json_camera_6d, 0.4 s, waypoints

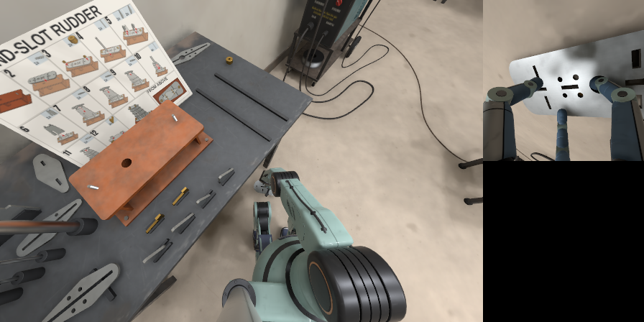R 256 193 1219, 40 35 85, -50 -69 52, 71, tips 0 -45 147, 41 25 149, -34 17 145. Base. Camera 1241, 0 -37 -93
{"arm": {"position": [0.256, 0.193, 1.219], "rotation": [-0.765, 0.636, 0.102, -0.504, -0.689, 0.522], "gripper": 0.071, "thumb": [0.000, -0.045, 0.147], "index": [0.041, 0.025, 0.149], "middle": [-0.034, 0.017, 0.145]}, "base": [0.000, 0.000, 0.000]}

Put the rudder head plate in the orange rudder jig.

{"arm": {"position": [0.258, 0.186, 1.215], "rotation": [-0.788, 0.615, -0.036, -0.526, -0.641, 0.559], "gripper": 0.056, "thumb": [0.000, -0.045, 0.146], "index": [0.031, 0.018, 0.145], "middle": [-0.032, 0.018, 0.146]}, "base": [0.000, 0.000, 0.000]}
